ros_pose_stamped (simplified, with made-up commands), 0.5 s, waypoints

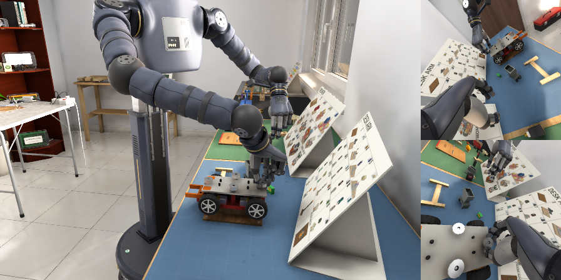R 600 -107 853, 0 -1 -100, -3 100 -1, 17, tips 14 33 123, 23 66 125, 6 63 124, -10 40 64, -21 39 58. L 450 169 895, 0 0 -100, -67 74 0, 37, tips 14 -20 125, 23 -73 125, 7 -73 125, -10 -40 66, -21 -39 59. Base. Camera 996 -686 1216, -68 66 -33, 70 72 0
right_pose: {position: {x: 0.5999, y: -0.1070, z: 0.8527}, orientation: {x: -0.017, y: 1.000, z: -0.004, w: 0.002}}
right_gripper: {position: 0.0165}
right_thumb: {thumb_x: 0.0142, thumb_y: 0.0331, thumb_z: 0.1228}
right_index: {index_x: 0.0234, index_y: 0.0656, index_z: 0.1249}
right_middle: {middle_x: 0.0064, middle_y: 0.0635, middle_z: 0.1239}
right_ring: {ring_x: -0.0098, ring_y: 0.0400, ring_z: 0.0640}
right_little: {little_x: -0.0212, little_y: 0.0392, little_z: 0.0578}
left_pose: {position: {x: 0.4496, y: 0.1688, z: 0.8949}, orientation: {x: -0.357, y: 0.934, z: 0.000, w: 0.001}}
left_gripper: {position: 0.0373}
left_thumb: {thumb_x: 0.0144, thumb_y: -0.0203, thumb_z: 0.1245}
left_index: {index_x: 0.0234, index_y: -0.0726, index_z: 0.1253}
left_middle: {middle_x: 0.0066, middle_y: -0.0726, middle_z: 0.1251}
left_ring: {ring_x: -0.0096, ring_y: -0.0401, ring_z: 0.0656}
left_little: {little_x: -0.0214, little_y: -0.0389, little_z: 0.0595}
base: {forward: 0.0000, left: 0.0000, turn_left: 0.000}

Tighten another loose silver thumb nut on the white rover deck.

right_pose: {position: {x: 0.5974, y: -0.1057, z: 0.8530}, orientation: {x: 0.337, y: 0.941, z: -0.003, w: 0.000}}
right_gripper: {position: 0.0006}
right_thumb: {thumb_x: 0.0192, thumb_y: 0.0583, thumb_z: 0.1128}
right_index: {index_x: 0.0214, index_y: 0.0510, index_z: 0.1203}
right_middle: {middle_x: 0.0056, middle_y: 0.0516, middle_z: 0.1193}
right_ring: {ring_x: -0.0098, ring_y: 0.0400, ring_z: 0.0593}
right_little: {little_x: -0.0209, little_y: 0.0400, little_z: 0.0535}
left_pose: {position: {x: 0.4492, y: 0.1689, z: 0.8952}, orientation: {x: -0.357, y: 0.934, z: 0.000, w: 0.001}}
left_gripper: {position: 0.0375}
left_thumb: {thumb_x: 0.0145, thumb_y: -0.0203, thumb_z: 0.1245}
left_ring: {ring_x: -0.0096, ring_y: -0.0402, ring_z: 0.0657}
left_little: {little_x: -0.0212, little_y: -0.0389, little_z: 0.0595}
